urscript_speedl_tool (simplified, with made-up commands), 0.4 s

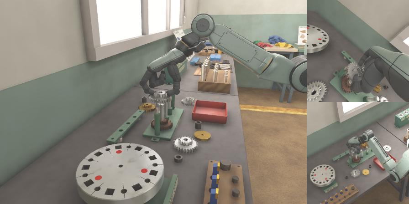R 21 254 702, -5 100 -8, -100 -4 8, 23, tips 22 27 129, 23 84 131, 8 54 76, -14 52 68. Base. Camera 395, 0 37 93, 100 1 0

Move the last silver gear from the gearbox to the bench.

speedl(in_tool([0.218, 0.052, 0.028, 0.00, 0.00, 0.00]), a=5)
rq_move(239)
set_thumb([0.000, 0.000, 0.000])
set_index([0.000, 0.000, 0.000])
set_middle([0.000, 0.000, 0.000])
set_ring([0.000, 0.000, 0.000])
set_base([0.000, 0.000, 0.000])
